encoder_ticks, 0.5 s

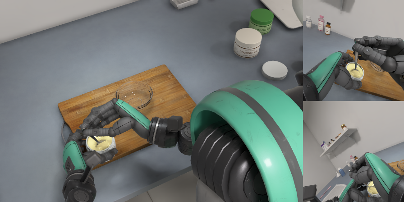R joints 48 -4 -90 84 -58 -40 166, 382 343 919, 12 98 -16, 94 -6 35, 0, tips 15 39 124, 20 51 125, 4 50 125, -12 47 122, -28 49 109. L joints -23 14 30 116 85 -45 -1, 412 317 813, 43 -75 -50, -89 -43 -12, 65, tips 15 -5 124, 21 -85 125, 4 -86 126, -12 -83 122, -27 -82 109. Torso joints 233. Camera -143 425 1570, 61 -27 -75, -45 -89 -3
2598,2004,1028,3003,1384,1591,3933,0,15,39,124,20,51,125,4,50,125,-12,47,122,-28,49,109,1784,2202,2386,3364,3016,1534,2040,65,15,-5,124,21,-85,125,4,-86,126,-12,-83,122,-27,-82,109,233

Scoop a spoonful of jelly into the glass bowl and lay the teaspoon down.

2558,2006,1054,3012,1363,1613,3903,0,15,59,116,20,40,120,5,44,122,-12,45,121,-28,49,109,1784,2202,2386,3364,3016,1534,2040,50,15,-15,125,21,-80,125,4,-85,125,-12,-81,122,-27,-82,109,233
